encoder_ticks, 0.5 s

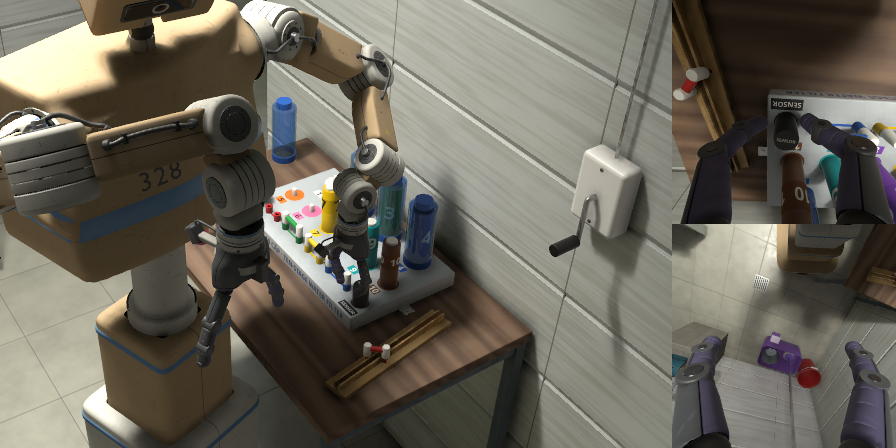R joints 125 21 -103 102 -84 31 79, 367 -180 505, 0 0 -100, 0 100 0, 126, tips 0 -74 146, 0 74 147. L joints 7 59 -53 112 -60 -45 104, 170 353 109, 0 0 -100, -98 22 0, 33, tips 0 25 146, 0 -25 147. Torso joints 699. Base. Camera 1010 -875 1410, -46 64 -61, 79 61 4
3465,2292,877,3214,1098,2402,2949,126,0,-74,146,0,74,147,2132,2717,1450,3326,1365,1539,3234,33,0,25,146,0,-25,147,699,0,0,2048

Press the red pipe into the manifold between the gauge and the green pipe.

3465,2293,877,3215,1098,2403,2950,126,0,-74,146,0,74,147,2292,2583,1415,3190,1240,1551,3029,33,0,25,146,0,-25,147,699,0,0,2048
